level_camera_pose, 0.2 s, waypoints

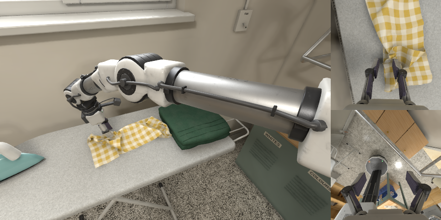R 896 131 398, 0 100 0, 94 0 -35, 96. L -213 551 505, 28 96 9, 30 0 -95, 34. Camera 1461, 3 64 76, 100 -4 0
R724533350500600500594500465096 L447638376528596509530500405034

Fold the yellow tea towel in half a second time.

L447637376528596508529500404034
